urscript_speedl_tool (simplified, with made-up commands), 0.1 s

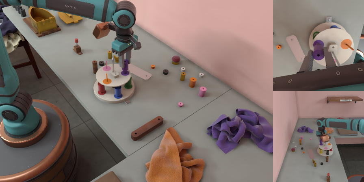R -32 672 886, 0 100 0, -65 0 -76, 29. Base. Camera 817, 2 69 73, 100 -3 0

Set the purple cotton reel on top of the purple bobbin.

speedl(in_tool([0.001, -0.008, 0.013, 0.00, 0.00, 0.00]), a=5)
rq_move(212)
set_base([0.000, 0.000, 0.00])
